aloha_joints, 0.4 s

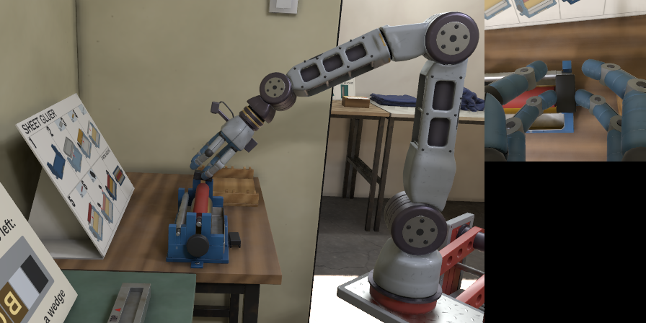R joints 47 -6 124 25 22 62, 692 -348 132, 56 -38 -73, -61 -79 -6, 35, tips 18 -26 147, 18 25 146, -18 17 147, -18 -17 147. Torso joints 150. Base. Camera 1341 547 454, -63 -73 -27, -76 64 5
[0.823, -0.108, 2.166, 0.430, 0.381, 1.086, 0.28, 0.018, -0.026, 0.147, 0.018, 0.025, 0.146, -0.018, 0.017, 0.147, -0.018, -0.017, 0.147, 0.150, 0.000, 0.000, 0.000]

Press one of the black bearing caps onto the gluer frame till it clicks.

[0.778, -0.094, 2.128, 0.162, 0.441, 1.334, 0.27, 0.018, -0.025, 0.147, 0.018, 0.026, 0.146, -0.018, 0.000, 0.140, -0.018, 0.000, 0.140, 0.150, 0.000, 0.000, 0.000]
